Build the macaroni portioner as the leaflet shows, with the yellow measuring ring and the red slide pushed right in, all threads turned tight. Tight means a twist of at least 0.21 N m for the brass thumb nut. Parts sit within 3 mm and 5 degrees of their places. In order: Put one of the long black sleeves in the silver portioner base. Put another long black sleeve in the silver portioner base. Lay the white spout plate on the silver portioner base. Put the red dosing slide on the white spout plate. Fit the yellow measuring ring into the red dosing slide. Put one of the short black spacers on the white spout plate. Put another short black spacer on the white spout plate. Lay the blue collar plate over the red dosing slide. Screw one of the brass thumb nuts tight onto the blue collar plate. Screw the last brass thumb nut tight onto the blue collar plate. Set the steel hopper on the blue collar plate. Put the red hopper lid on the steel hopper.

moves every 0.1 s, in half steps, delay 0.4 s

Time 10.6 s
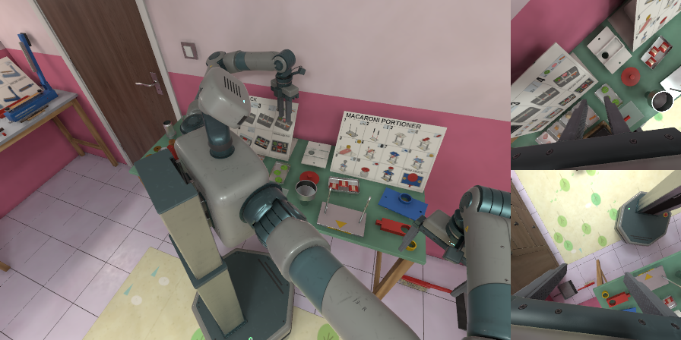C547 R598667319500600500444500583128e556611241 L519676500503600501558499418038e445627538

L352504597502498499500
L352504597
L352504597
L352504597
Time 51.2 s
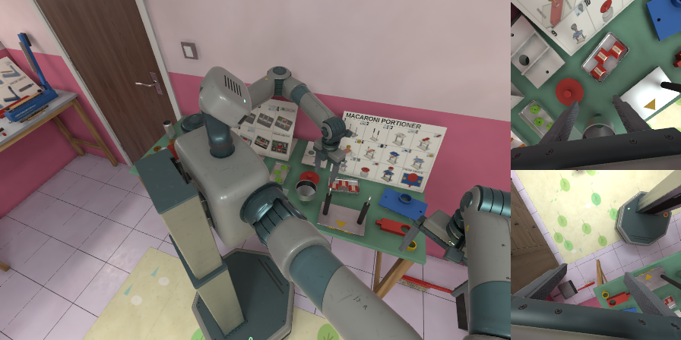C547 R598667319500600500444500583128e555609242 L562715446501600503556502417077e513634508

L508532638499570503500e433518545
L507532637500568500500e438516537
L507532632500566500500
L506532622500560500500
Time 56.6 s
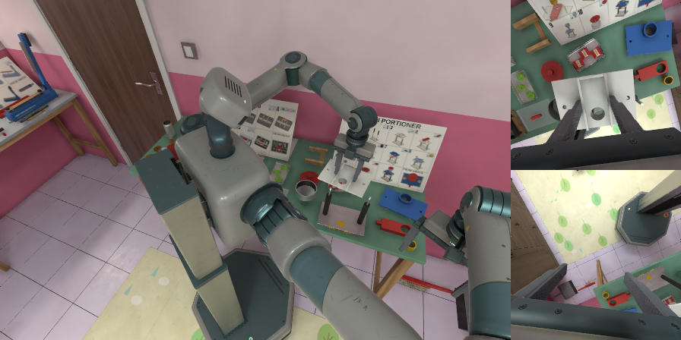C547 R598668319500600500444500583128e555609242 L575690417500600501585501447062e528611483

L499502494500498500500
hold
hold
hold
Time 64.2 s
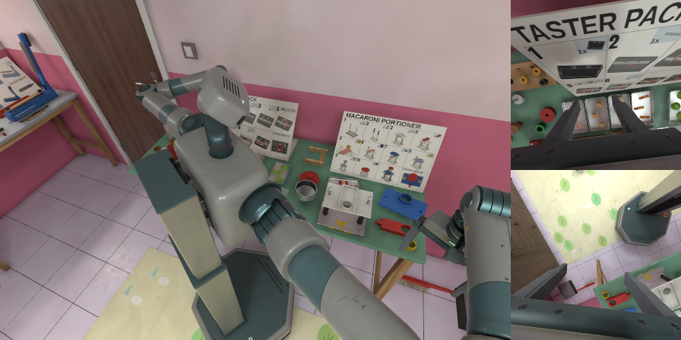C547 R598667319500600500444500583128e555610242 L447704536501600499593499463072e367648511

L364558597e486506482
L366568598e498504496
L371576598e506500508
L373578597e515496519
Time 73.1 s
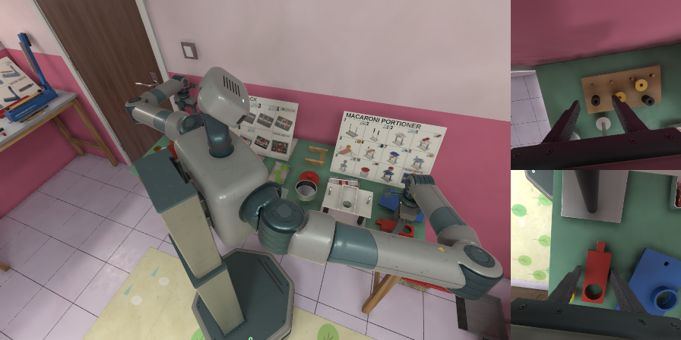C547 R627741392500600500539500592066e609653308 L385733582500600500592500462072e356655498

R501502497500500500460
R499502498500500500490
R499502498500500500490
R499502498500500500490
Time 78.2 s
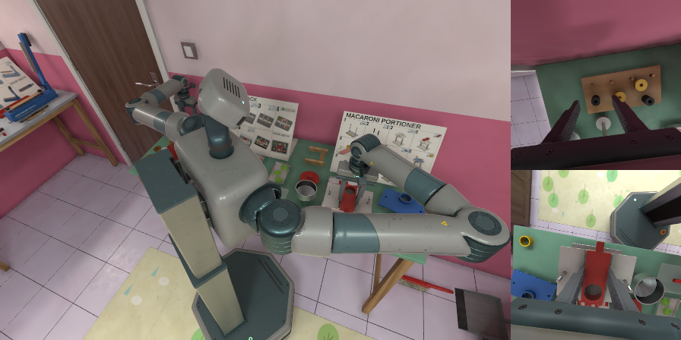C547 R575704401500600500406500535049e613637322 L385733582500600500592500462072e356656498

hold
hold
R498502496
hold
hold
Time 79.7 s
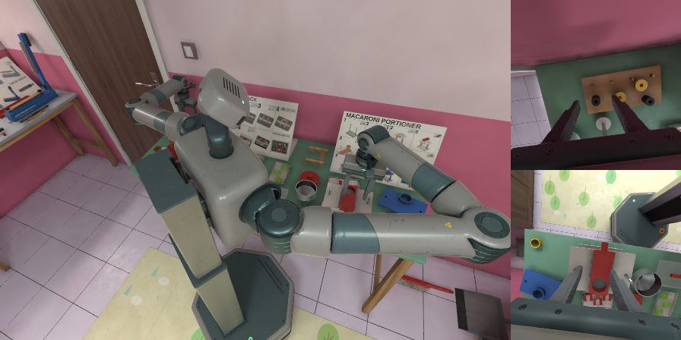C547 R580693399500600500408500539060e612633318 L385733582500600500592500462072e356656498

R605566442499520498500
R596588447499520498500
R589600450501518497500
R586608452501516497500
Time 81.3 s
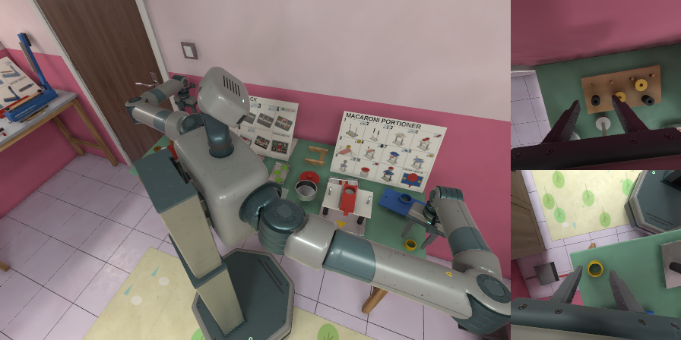C547 R635734372500600500427500568060e604650291 L385733582500600500592500462072e356655498

hold
R498512496500500500493
R498522496
R498530496
R499530498
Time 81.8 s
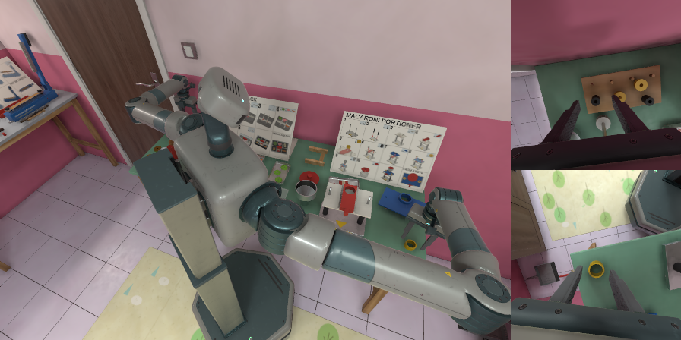C547 R635735372500600500427500568060e604650291 L385733582500600500592500462072e356655498

R499522498
hold
hold
hold
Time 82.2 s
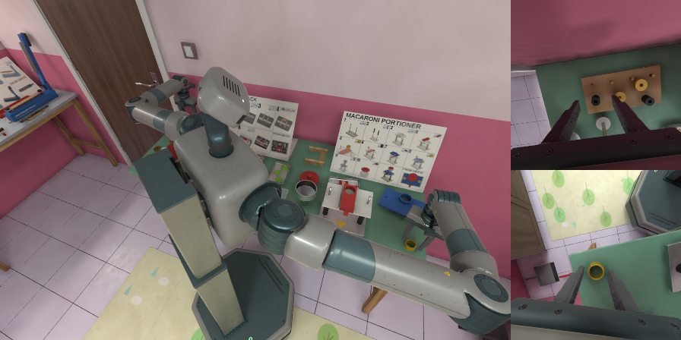C547 R635738372500600500427500568053e604651292 L385733582500600500592500462072e356655498

hold
R498502496500500500460
R498502496500500500460
R500502496500500500460
R501502497500500500490
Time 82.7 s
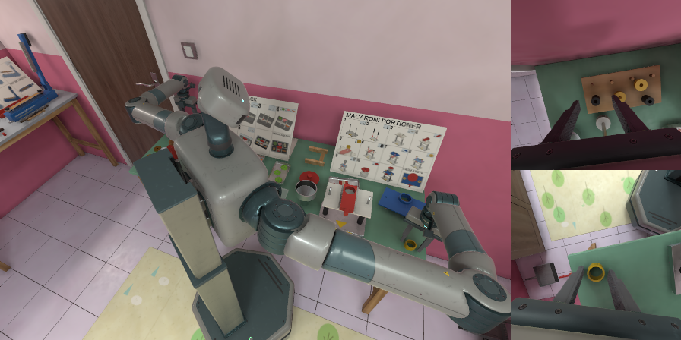C547 R635740372500600500427500568053e604652292 L385733582500600500592500462072e356655498

R501502497500500500490
R499502498502500499490
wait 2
R499494498
R499478498
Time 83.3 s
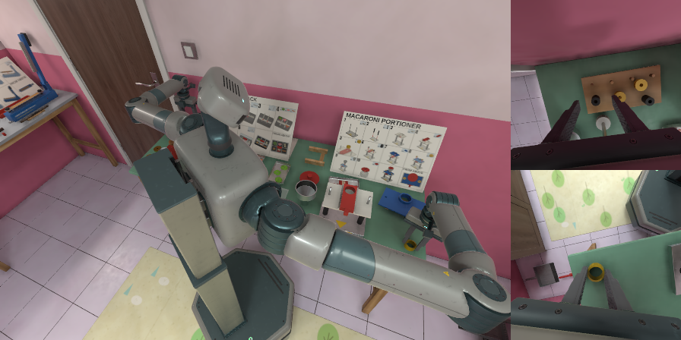C547 R635740372500600499427500568037e604652292 L385733582500600500592500462072e356655498

R494452501
R486424507
R469404519
R448394534499500503500
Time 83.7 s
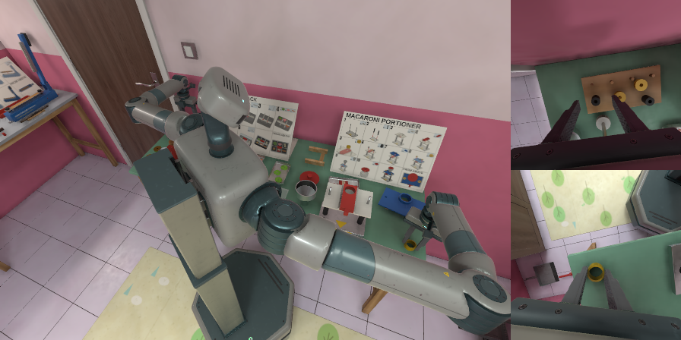C547 R635740372500600500427500568037e604652292 L385733582500600500592500462072e356655498

R431392545
R423392552e525452555
R420392554
R420392554
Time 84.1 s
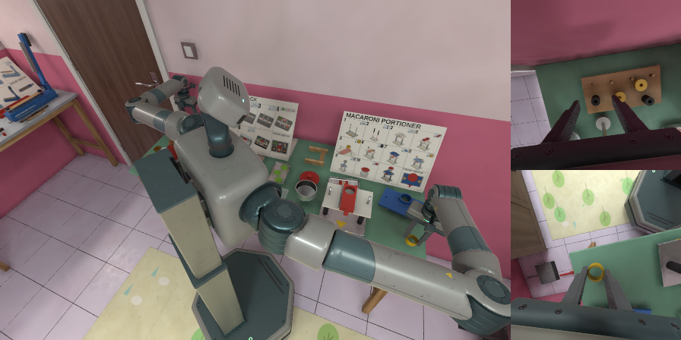C547 R633730373501600500427500569037e604649290 L385733582500600500592500462072e356655498

R418390555
R418392555
R414402559
R405418564
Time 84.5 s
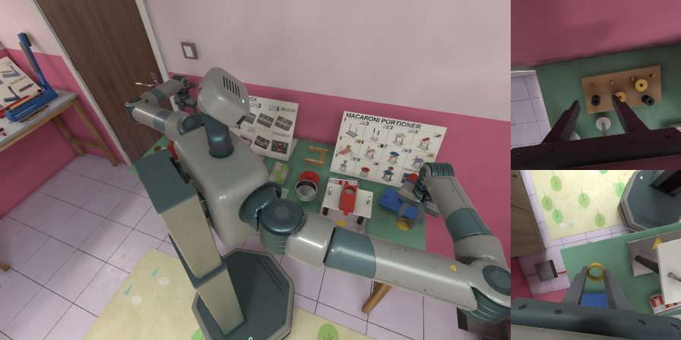C547 R620710383500600500427500569037e607640296 L385733582500600500592500462072e356656498

R395444571e523458617
R387474578e522470631
R387502578e519484637
R393528572500500500500e515500635
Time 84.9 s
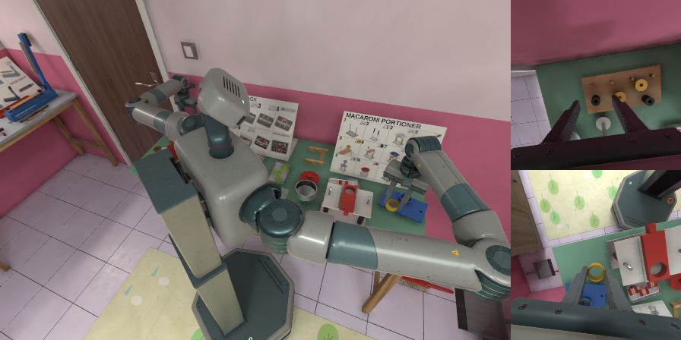C547 R609695391500600500427500569037e609634302 L385733582500600500592500462072e356656498

R411542558e510508617
R437548540e506516592
R464540521e504520563
hold
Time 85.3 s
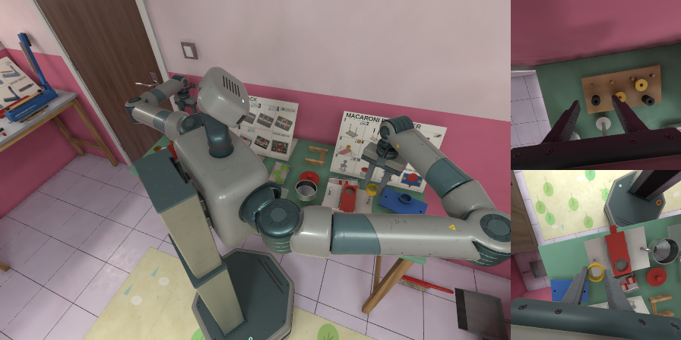C547 R589688405500600499427501569037e612629322 L385733582500600500592500462072e356655498

hold
hold
hold
hold
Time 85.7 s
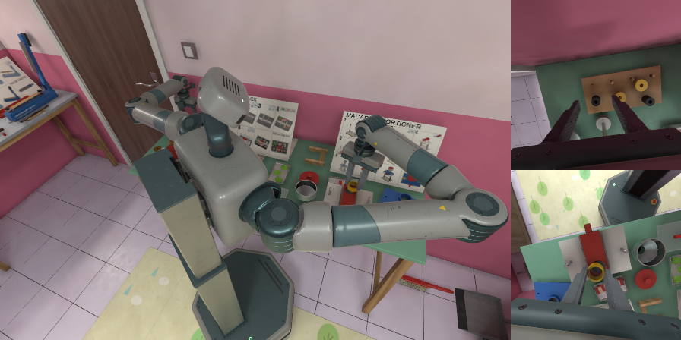C547 R580694411500600499427501569037e613631330 L385733582500600500592500462072e356655498

R498504496
R498508496
R497514495
R498516496
R500518496
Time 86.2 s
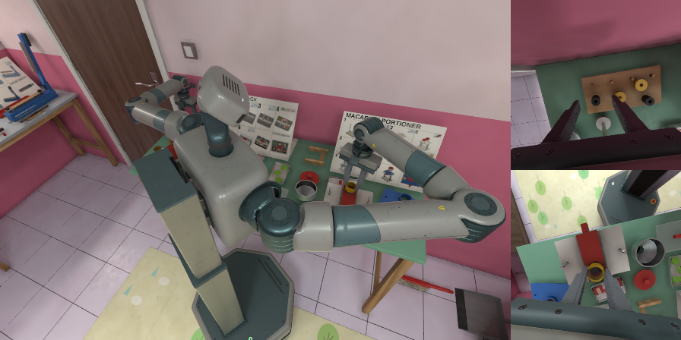C547 R579696412500600500427500569037e613632331 L385733582500600500592500462072e356655498

R500516496
R500516496
R498516496
R499516498
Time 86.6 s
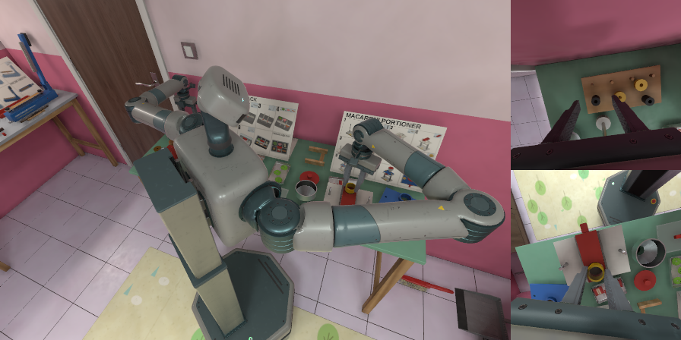C547 R579697412500600499427500569037e613633331 L385733582500600500592500462072e356655498

R499514498
hold
hold
hold
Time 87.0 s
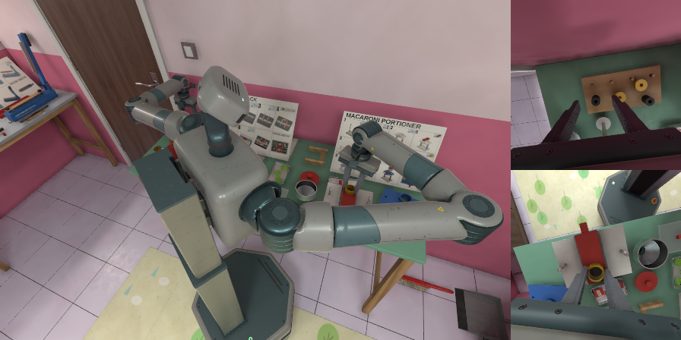C547 R579700411500600499427500569037e613634331 L385733582500600500592500462072e356655498

hold
R500502496503500501512 L500496496500498500465
L500494496e519500524
L501498493
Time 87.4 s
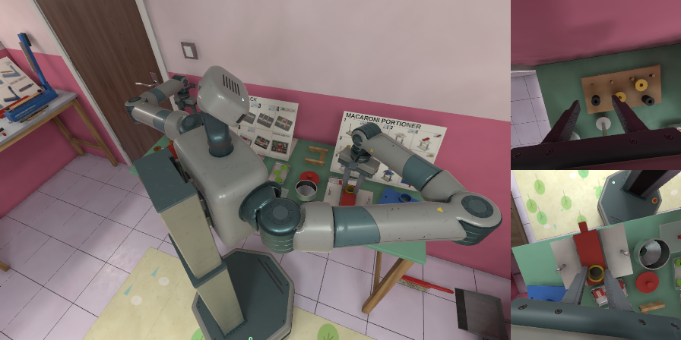C547 R579701412500600499427501569037e613635331 L385733582500600500592500462072e356655498

R500498496500500500500 L501506493
R501484497
R504466495
R522450482500502500500
R544442463500506500500e497464477
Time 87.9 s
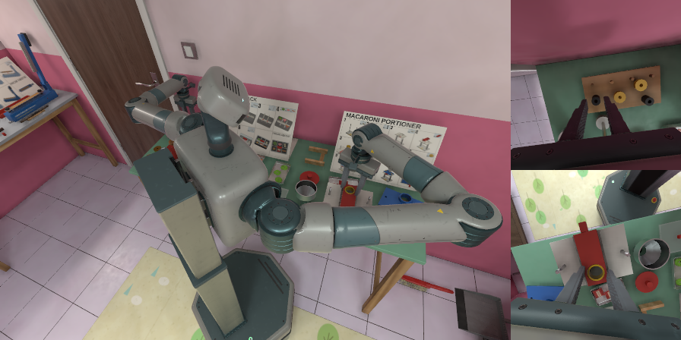C547 R579701411500600500427500569049e613636330 L385732582500600500593500463037e356655498

R573454441500510500500e494470446
R592472426500512500500
R605490417500514500500
R611498414500514500500
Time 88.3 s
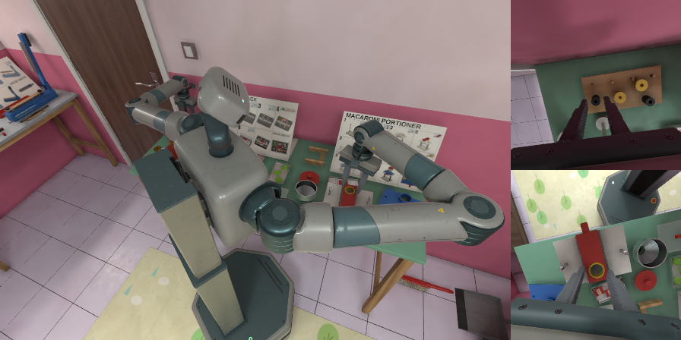C547 R580697411500600500427500569049e613633329 L385733582500600500593500463037e356656498

R612506413500514500500
R612510413499514498500
R612514413499514498500
R612516413499514498500e487506459
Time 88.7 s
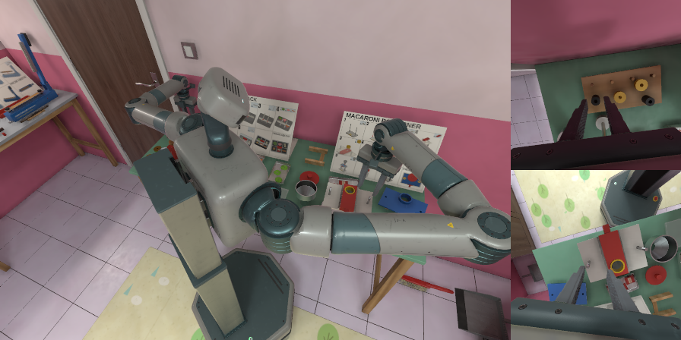C547 R593691401500600500432500573049e611631315 L385733581500600500593500463037e356656498

R612518411499514498500
R610518412499514498500
R611518414499514498500
R611518414501514497500
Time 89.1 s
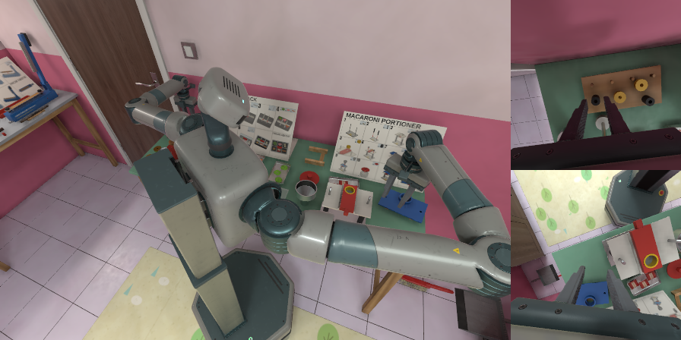C547 R611692388499600500437499578049e608633300 L385733581500600500593500463037e356656498

R606518419501512497500
R597518423501512497500
R578514438499510498500
R557510454
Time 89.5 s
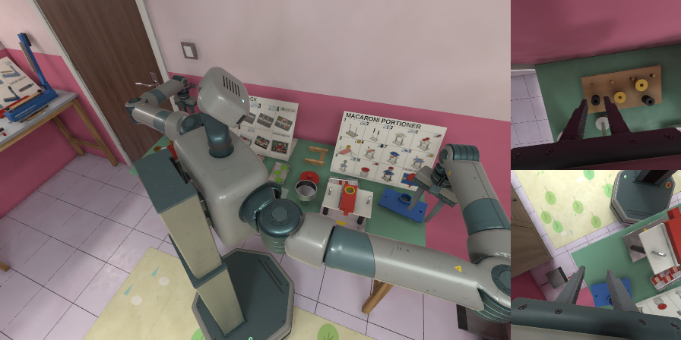C547 R629694375499600500444500583049e605635290 L385733581500600500593500463037e356656498

R532506471
R515504485
hold
hold
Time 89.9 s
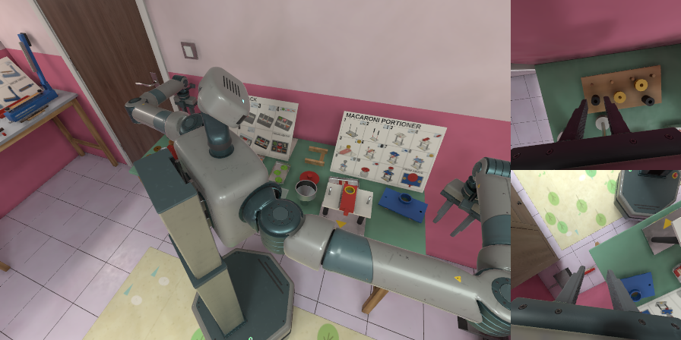C547 R645697363500600500449499586049e603637286 L385733581500600500593500463037e356656498

hold
L499510494
L498520492
L498530492
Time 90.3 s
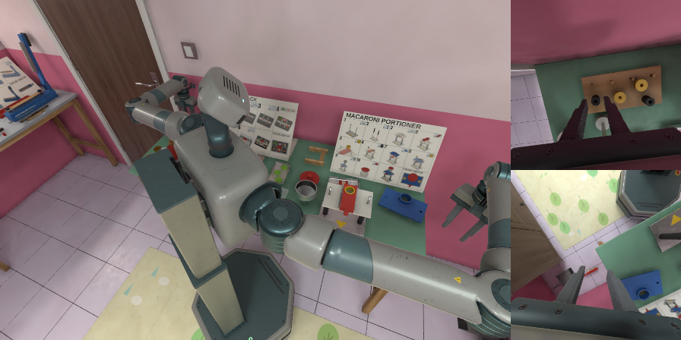C547 R649697360500600500451500587049e603637286 L385733582500600500593500463037e356656498

L499536494
L499536494
L500530496
L500520496
hold
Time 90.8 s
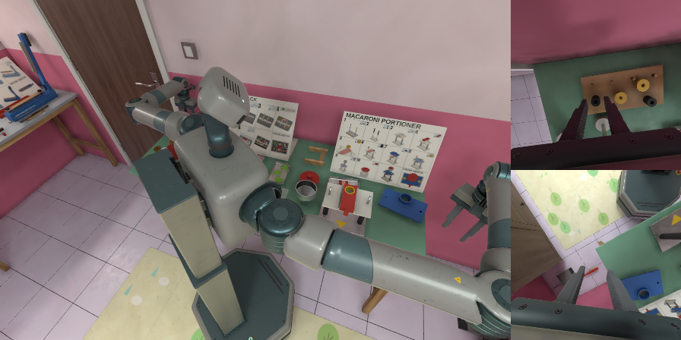C547 R649697360500600500451500587049e603637286 L384736581500600500593500463037e356656498

hold
hold
hold
L502500495500500500464
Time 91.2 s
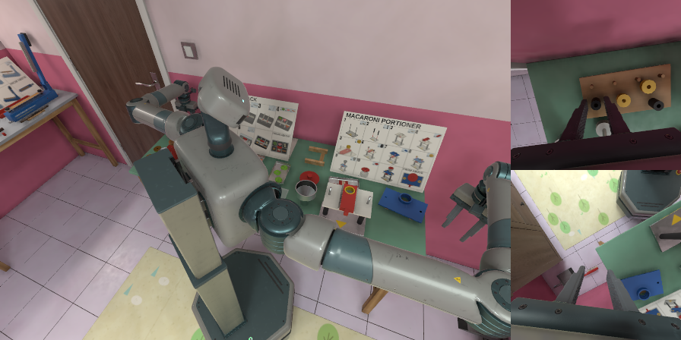C547 R649697360500600500451500587049e603637286 L384740581500600500593500463037e357656499

hold
hold
hold
hold
hold
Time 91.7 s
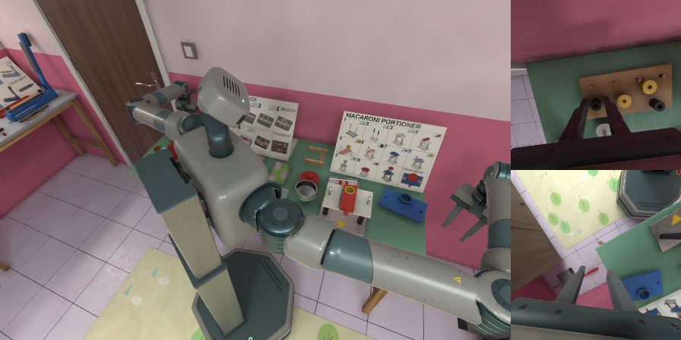C547 R649697360500600500451500587049e603637286 L384741581500600500593500463032e357656499

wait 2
L500492496
L500476496
L510452488e511498512
L525430475
L554416453
L587412429
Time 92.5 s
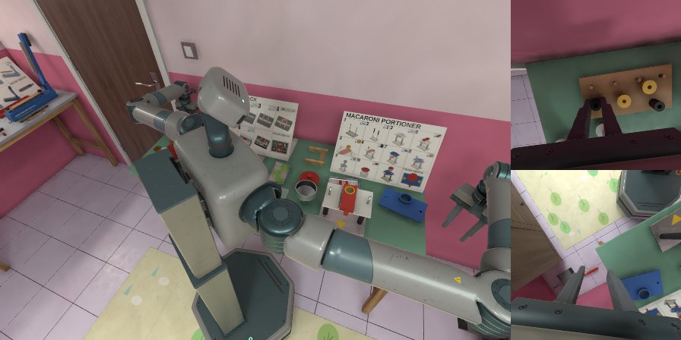C547 R649697360500600500451500587049e603637286 L384741581500600500593500463021e357656499

L616414407e499490503
Re511494526 L632416394e509496513
L638418388e518494525
L642418388e527484538
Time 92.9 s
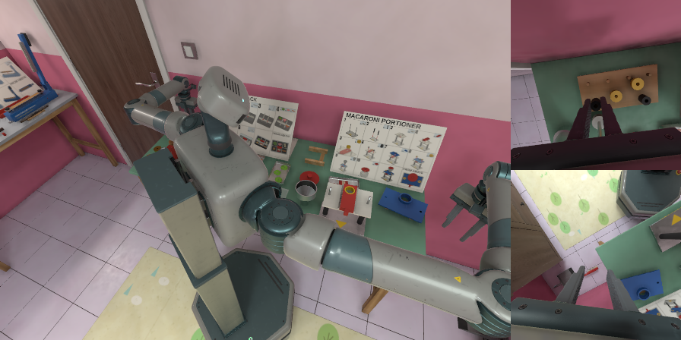C547 R649697360500600500451500587049e603637286 L388731579500600501593501463021e355656496

L644426387e539480552
L650438386e551474566
L655456386e564470577
L662470387e576458589
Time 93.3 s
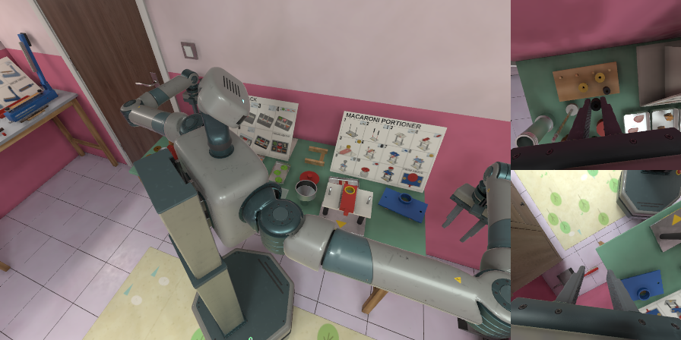C547 R650697360500600500451500587049e603637286 L407717564499600502593501463021e353656494

L665480388496498497500e595446599
L666484387e614438605
L667486389
L667486389
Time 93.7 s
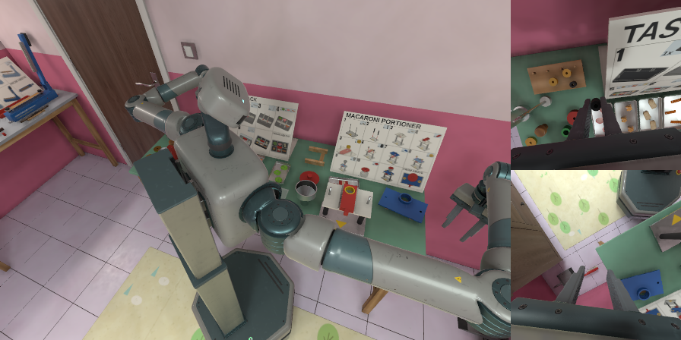C547 R650697360500600500451500587049e603636286 L431707547499600502593501463021e358653501

L666486387497500499500
L667486384e692420593
L666486382e707422578
L665486381e714424561
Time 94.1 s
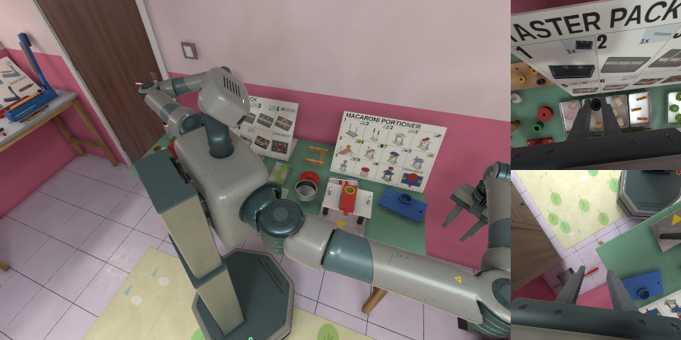C547 R650697360500600500451500587049e603636286 L457704531499600501593501464021e373645516

L662486378
L659486373
L656486367
L651488361e722456484
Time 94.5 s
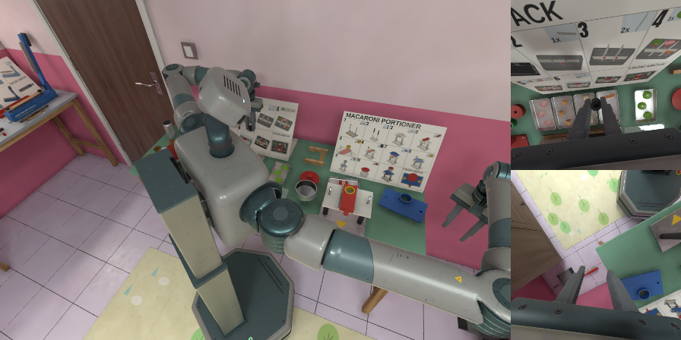C547 R650697360500600500451500587049e603636286 L483701514499600501593501464021e401632532

L649488358e718460463
L644488353
L640488351
L637486348
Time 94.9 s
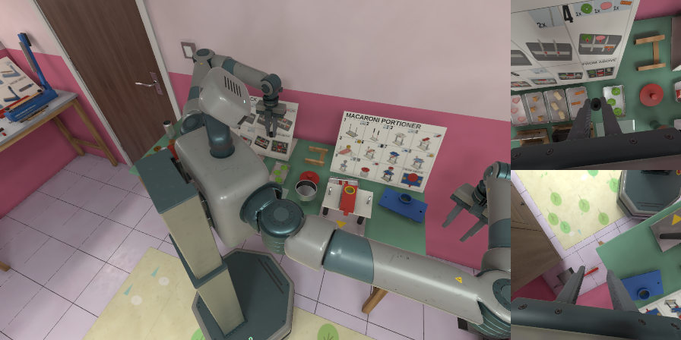C547 R650697360500600500451500587049e602636286 L509699496499600501593501464021e437621537

L633486346e678486408
L630488343e667486396
L629488341e654492389
L628488339499498498500
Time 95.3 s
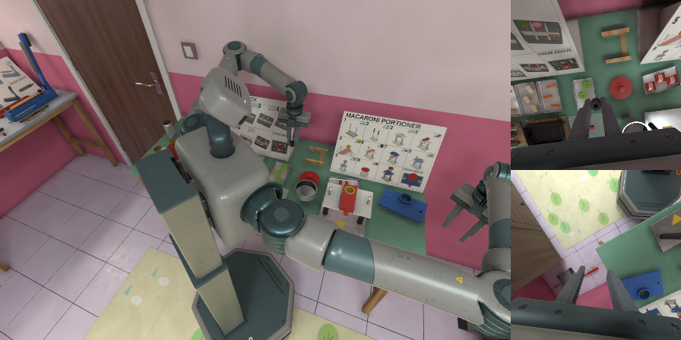C547 R650697360500600500451500587049e602636286 L532697475499600501593501464021e472614530

L625486339
L624486337
L620488334e610510358
L619488335
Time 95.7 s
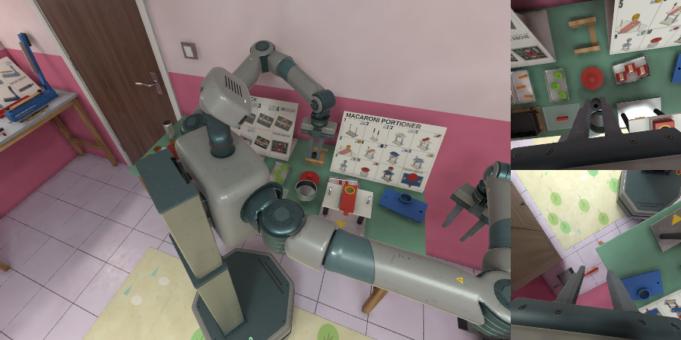C547 R650697360500600500451500587049e602636286 L553694451499600501593501464021e501610513

L612490343
L601492358
L581502384
R499502498 L555514416
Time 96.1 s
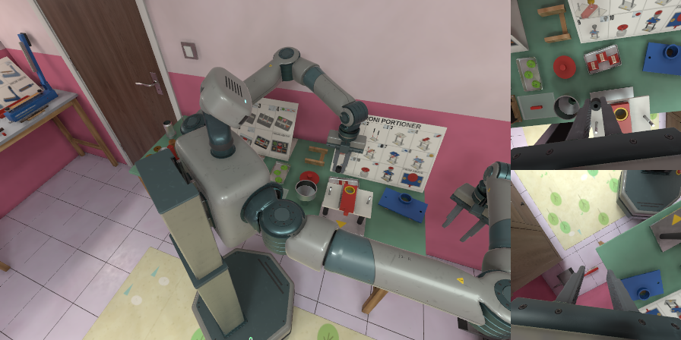C547 R650697360500600500451500587049e602636286 L573692427498600501593502464021e523610491

L534518448
L517516473
hold
hold
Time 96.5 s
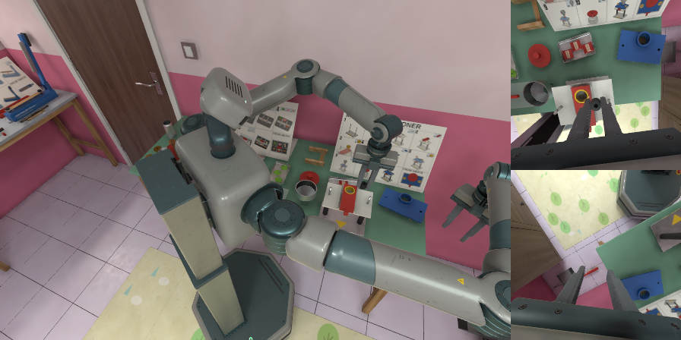C547 R650697360500600500451500587049e602636286 L589690405498600501593502464021e536612467

hold
hold
hold
hold
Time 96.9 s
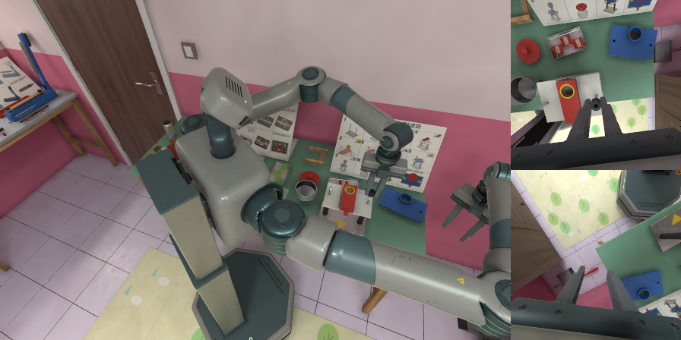C547 R650697360500600500451500587049e603636286 L593693399499600500593501464021e539615460

hold
hold
L497502499
hold
hold
L498502496
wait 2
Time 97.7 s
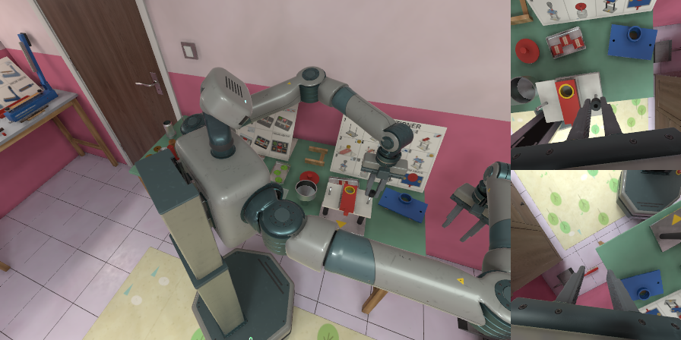C547 R650697360500600500451500587049e603636286 L594693399500600500593500464021e539615460

L500504496
L500508496
L500512496
L498516496
L498516496
L498516496
L498516496e498510513
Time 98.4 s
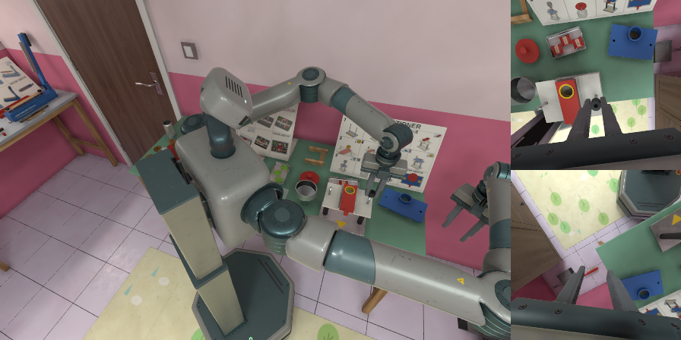C547 R650697360500600500451500587049e603636286 L594693399500600500593500464021e539616460

L498516496
L498518496
L501518497
L501518497
